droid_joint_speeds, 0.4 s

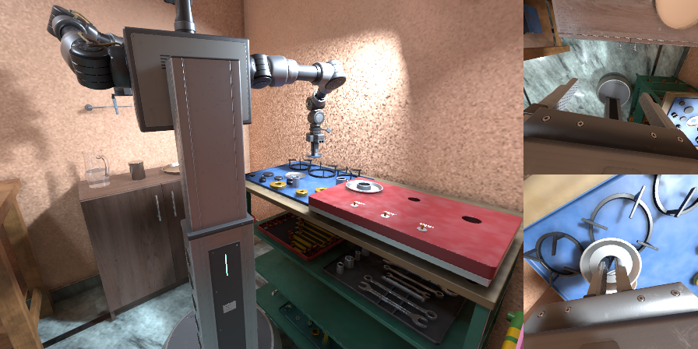R joints 67 95 -100 86 -57 4 -7, 255 -712 121, 0 0 -100, -100 2 0, 16. L joints 120 17 -118 84 -74 30 154, 584 187 392, 0 0 -100, 0 -100 0, 110. Torso joints 889. Base. Camera -814 197 436, 84 -44 -30, -47 -88 -2

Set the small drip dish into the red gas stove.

[0.00, 0.00, 0.00, 0.00, 0.00, 0.00, 0.00, 0.82, 0.00, 0.00, 0.00, 0.00, 0.00, 0.00, 0.00, 0.00, 0.000, 0.000, 0.000, -0.110]
